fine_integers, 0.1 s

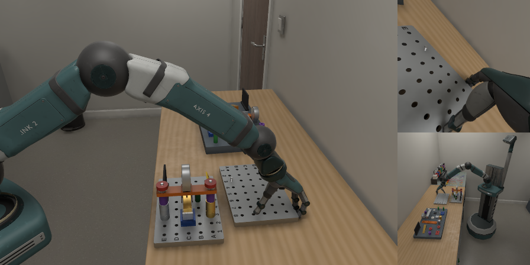R 550 -454 27, -13 12 -98, 71 -69 -17, 96, tips 15 -12 123, 20 105 124, 2 102 126. Base. Camera -83 -661 596, 72 52 -46, 58 -81 -2
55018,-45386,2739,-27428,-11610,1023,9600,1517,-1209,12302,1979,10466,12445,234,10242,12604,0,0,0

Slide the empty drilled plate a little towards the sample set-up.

53840,-44872,2495,-27313,-11443,1135,8299,1500,-1198,12308,1979,8166,12945,334,8542,12604,14,0,6
